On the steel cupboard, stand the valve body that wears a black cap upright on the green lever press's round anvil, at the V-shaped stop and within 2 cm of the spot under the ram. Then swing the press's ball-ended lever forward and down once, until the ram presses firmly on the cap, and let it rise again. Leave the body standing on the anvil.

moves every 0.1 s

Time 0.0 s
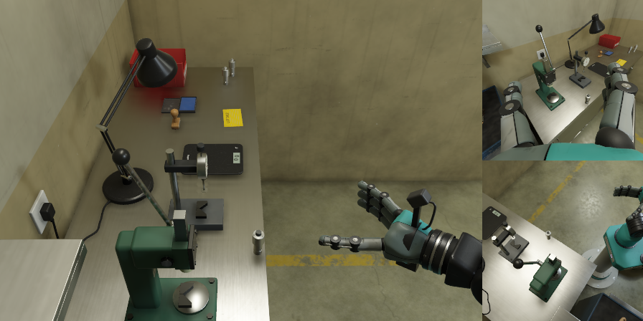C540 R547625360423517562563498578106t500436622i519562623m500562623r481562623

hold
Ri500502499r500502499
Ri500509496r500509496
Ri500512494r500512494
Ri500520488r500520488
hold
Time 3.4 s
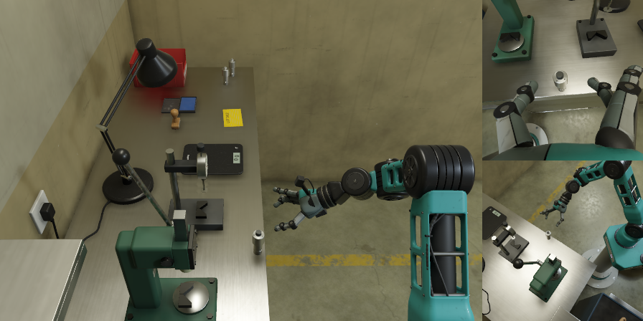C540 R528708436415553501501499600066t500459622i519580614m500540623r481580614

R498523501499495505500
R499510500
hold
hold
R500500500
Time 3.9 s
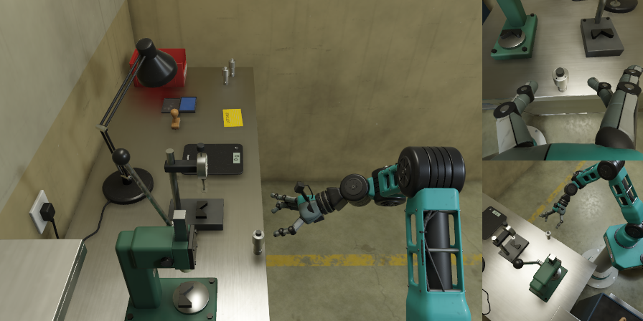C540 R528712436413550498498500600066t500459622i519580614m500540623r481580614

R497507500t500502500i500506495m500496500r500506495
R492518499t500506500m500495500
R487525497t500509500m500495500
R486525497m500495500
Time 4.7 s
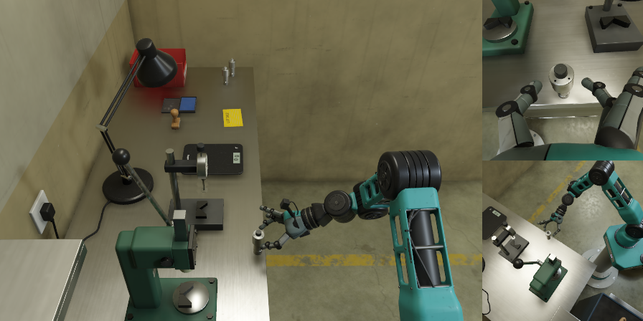C540 R519726434413550498498500600052t500465622i519586609m500531623r481586609

R491506500t500501500m500499500
R496503500t500502500m500496500
Rt500499500m500503500
hold
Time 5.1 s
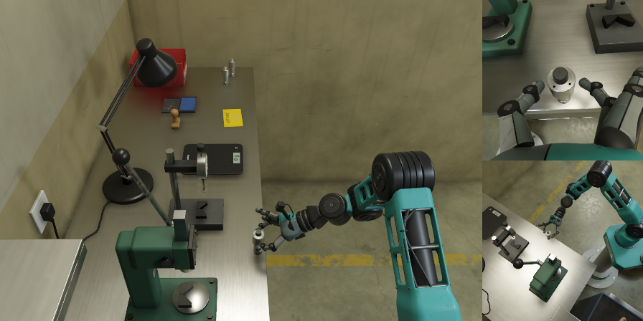C540 R516728434413550498498500600046t500468622i519586609m500529623r481586609

Rm500503500
Rt500504500m500496500
Rt500505500
hold
Rt500505500m500495500
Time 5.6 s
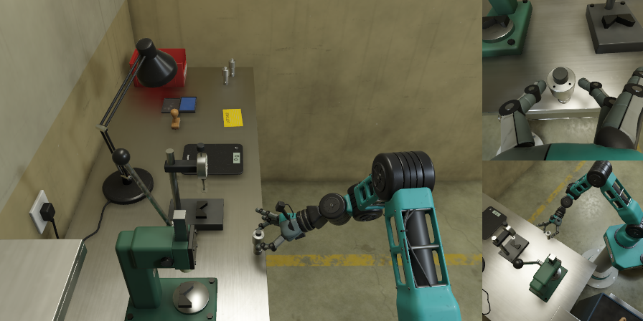C540 R516728434413550498498500600041t500471622i519586609m500526623r481586609

Rt500505500m500495500
Rt500505500
Rt500505500m500496500
Rt500505500m500496500
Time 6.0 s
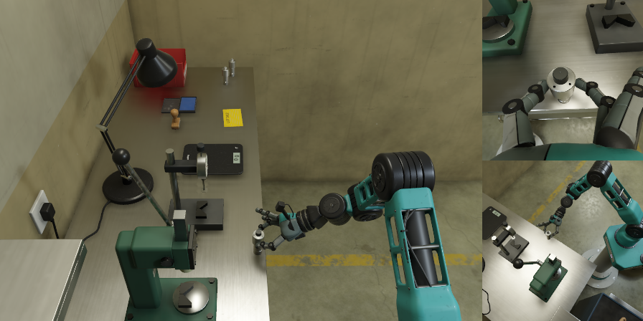C540 R516727434413550498498500600031t500476622i519586609m500522623r481586609

Rt500499500m500496500
Rt500506499m500492498
Rt500512496i500497502m500482494r500497502
Rt500519494i500494505m500475490r500494505
R500495500m500476490
R500487500t500518494i500495504m500475490r500495504
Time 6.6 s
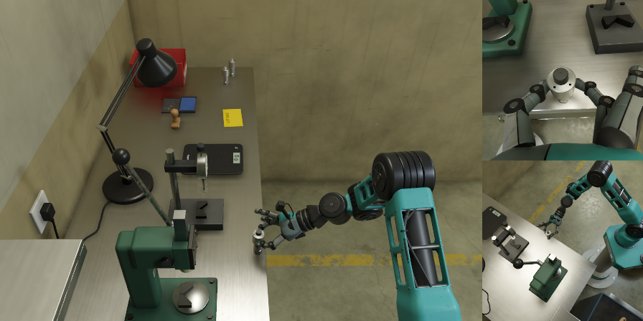C540 R516726434413550498498500600028t500477622i519581613m500520623r481581613

R499478498i500495504r500495504
R498471495500499500500i500494504r500494504
R493472486i500494504m500475489r500494504
R487478473500500500500
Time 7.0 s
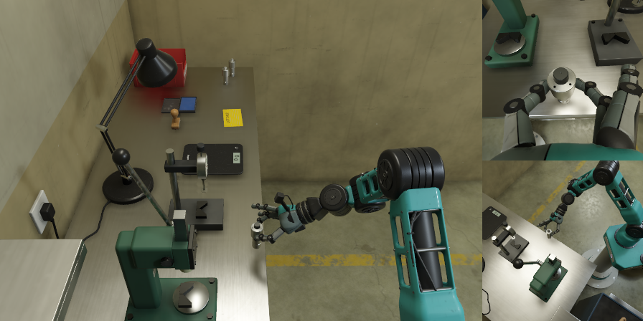C540 R514716430414550498497500600028t500477622i519575617m500520623r481575617

R482487463i500496503r500496503
R480495458
R479500455
R478501454i500501499r500501499
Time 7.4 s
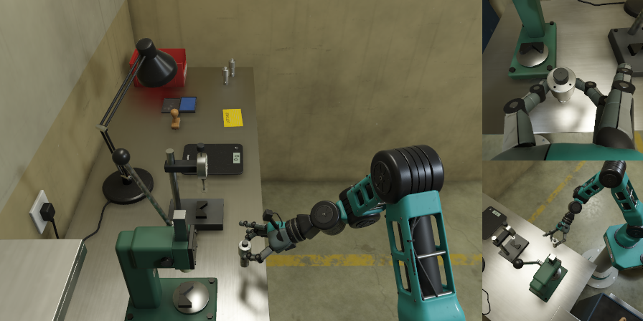C540 R506714412413550498498500600028t500477622i519572619m500520623r481572619

R479501457
R481501461500501500500
R484500466
R487500472
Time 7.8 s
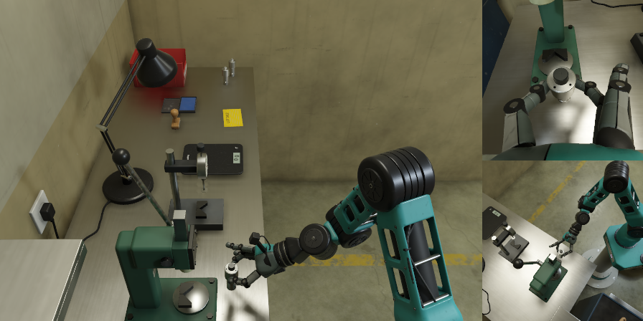C540 R498715396413550499499500600028t500477622i519570621m500520623r481570621

R492500481
R496500491
hold
hold
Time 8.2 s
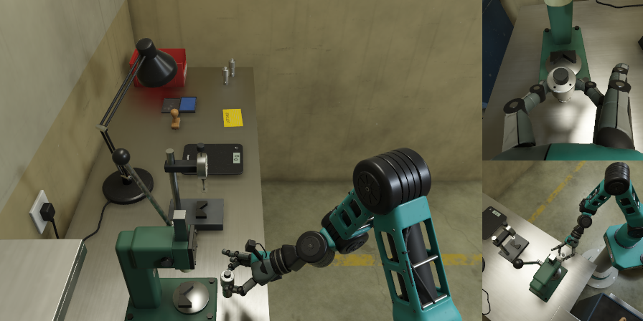C540 R496715392413550499499500600028t500477622i519570621m500520623r481570621

hold
R485501500
R469503500
R462504500
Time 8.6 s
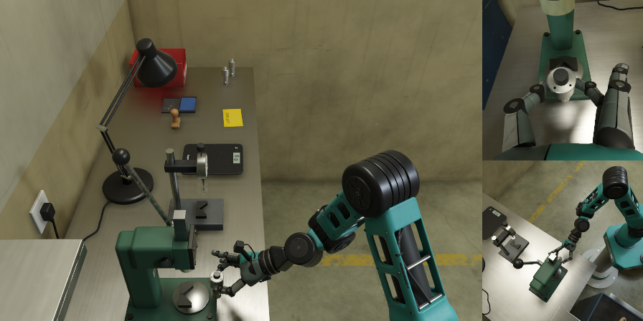C540 R488716392413550499498500600028t500477622i519570621m500520623r481570621

R464503501
R470503500
R477502500
R483501500
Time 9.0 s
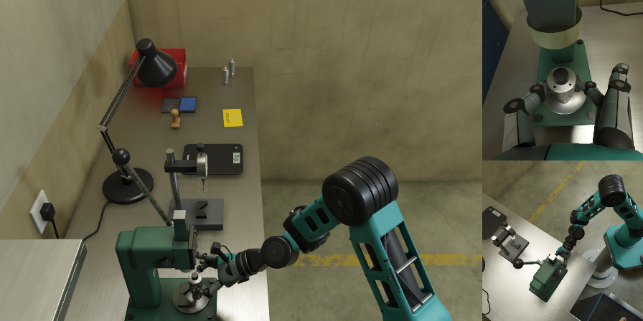C540 R476717392413550499498500600028t500477622i519570621m500520623r481570621

R487501500
R493502500
R497503500
R499502500
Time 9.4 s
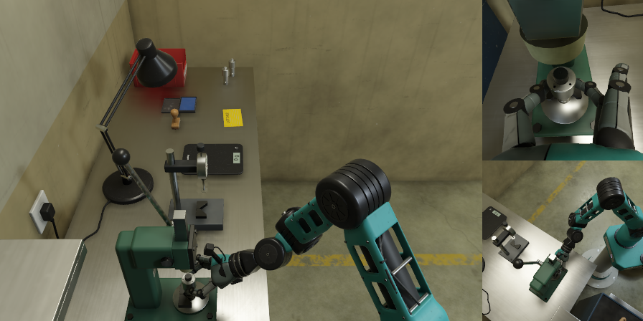C540 R473718392413550499498500600028t500477622i519570621m500520623r481570621

hold
hold
R500502500t500509498i500503499m500487496r500503499
Rt500501500i500501500m500499500r500501500
Rt500499500m500501500
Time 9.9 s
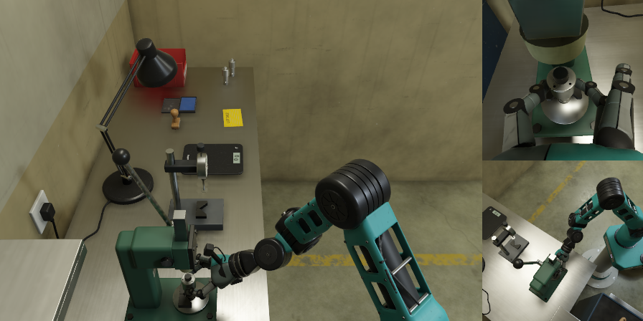C540 R473718392413550499498500600030t500476622i519571620m500521623r481571620

hold
Rt500499500m500500499
Rt500499500m500501500
Rt500495500i500506497m500505500r500506497
Rt500492499i500511492m500509500r500511492
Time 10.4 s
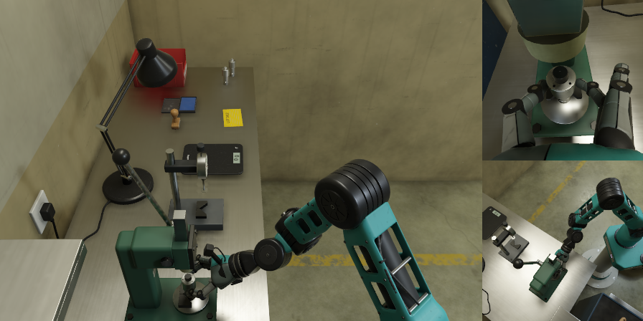C540 R473719392413550499499500600036t500473622i519571620m500524623r481571620

Ri500509494m500507500r500509494
Rt500497500i500511492m500504500r500511492
Ri500509493r500509493
Ri500507494r500507494
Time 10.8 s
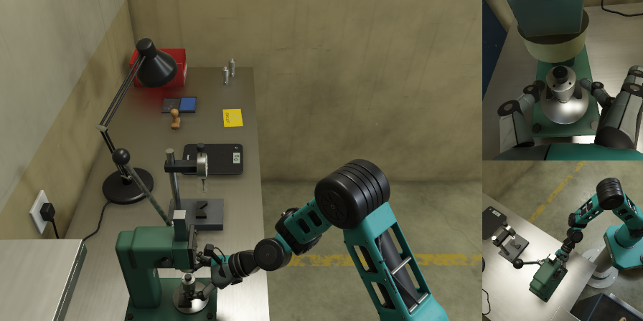C540 R473719392413550499499500600046t500469622i519583612m500529623r481583612

hold
hold
R507499500t500496500m500504500
R515498500t500493500i500501499m500507500r500501499
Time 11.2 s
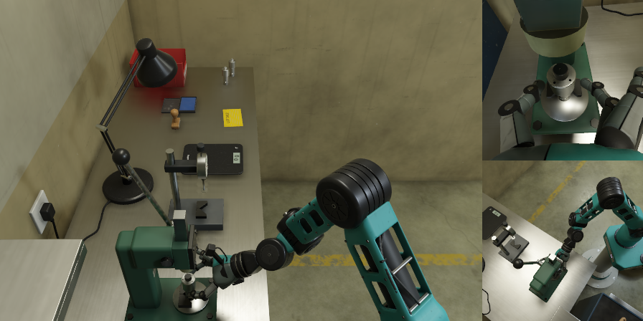C540 R475718392413550499499500600048t500468622i519585609m500531623r481585609

R521497501t500491500m500509500
R525496500m500507500
R530490502t500495500
R532482503
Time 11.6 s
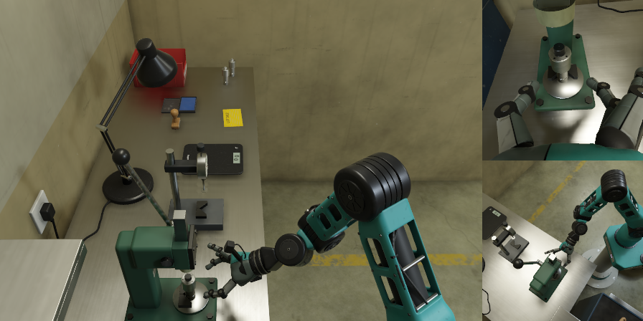C540 R486715393413550499499500600063t500461622i519586608m500538623r481586608

R526468506
R517455508m500501500
R509448509
R503447510
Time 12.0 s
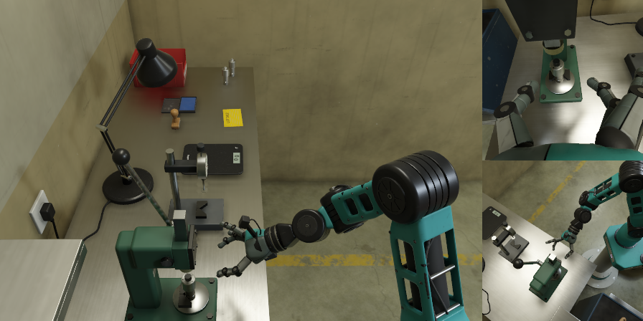C540 R493696396413550499499500600064t500460622i519586608m500539623r481586608

R500446510
R499446511
R499446510
R499446510
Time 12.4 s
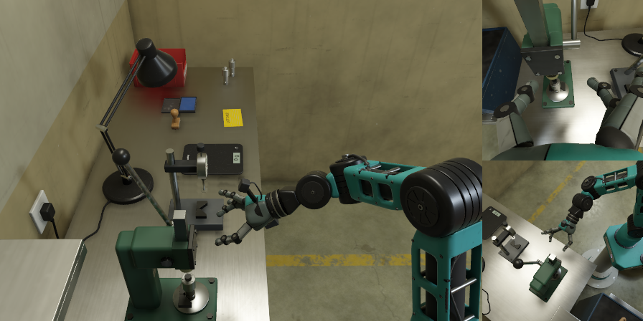C540 R493673400414550499498500600064t500460622i519586608m500539623r481586608

R499446510
R499447510
R497447510
R493447510
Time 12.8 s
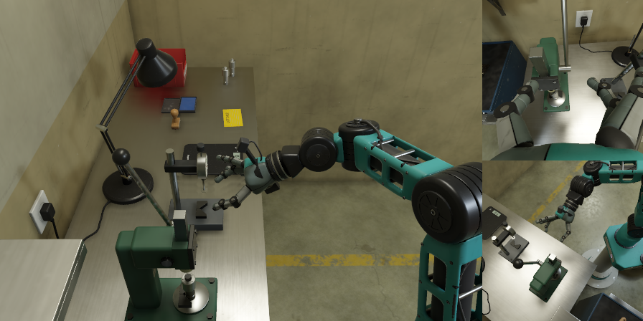C540 R492650404414551499499500600064t500460622i519586608m500539623r481586608

R486449509
R479452508
R469459506
R460466504
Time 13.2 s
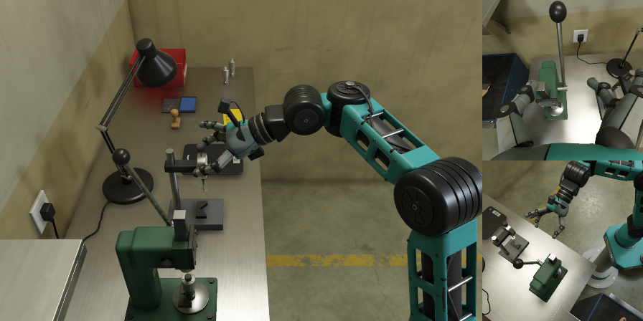C540 R481631407414551499499500600064t500460622i519586608m500539623r481586608

R452477502
R448486500
R446494499
R446501499500500501500
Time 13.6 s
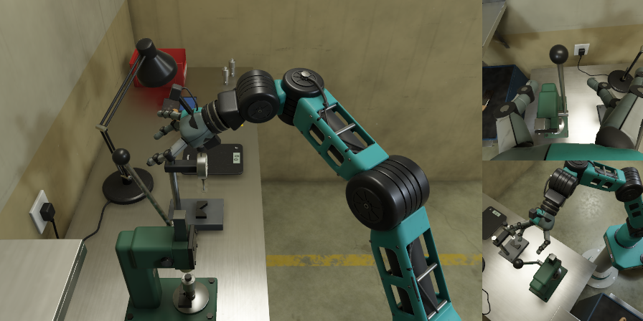C540 R459626407414551499499500600064t500460622i519586608m500539623r481586608

R449510499
R454516500
R462517500
R470516500
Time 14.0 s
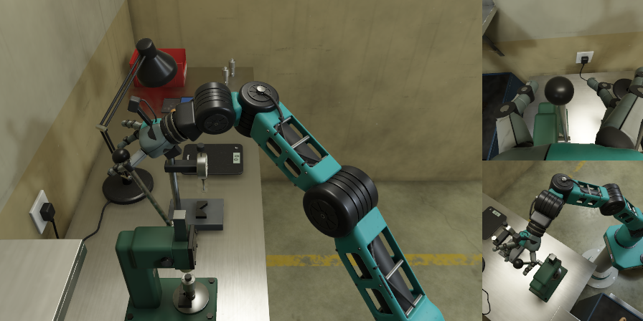C540 R441632407414550499498500600064t500460622i519586608m500539623r481586608

R477513500
R481511500
R489505500
hold
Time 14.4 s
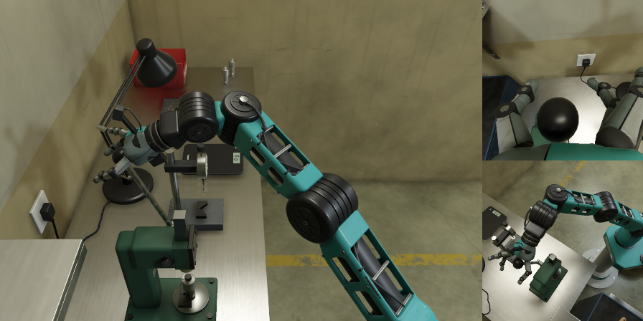C540 R434636407413550499499500600064t500460622i519586608m500539623r481586608

R500499500
hold
hold
Rt500507500i500496504m500493500r500495504
Rt500511500i500486511m500484501r500486511
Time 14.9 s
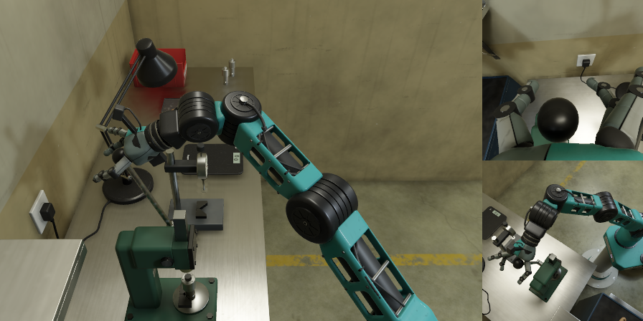C540 R434636407413550499499500600060t500462622i519585610m500536623r481584610

Ri500481513m500481499r500480513
Ri500486509m500480496r500482510
Ri500479510m500480495r500484508
Ri500478508m500481493r500486505
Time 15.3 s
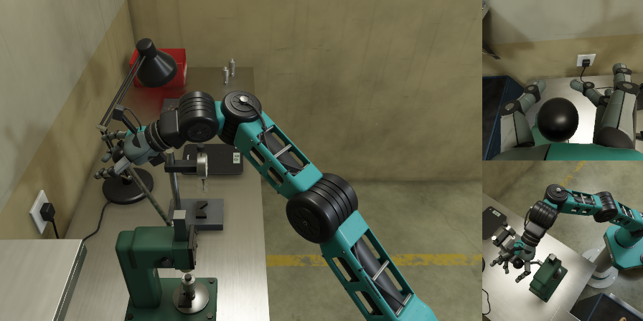C540 R434636407413550499499500600029t500470622i519564623m500513620r481564622

Ri500478507m500482492r500486504
Ri500477505m500483490
Ri500477503m500484489r500491501
Ri500477501m500487490r500492500
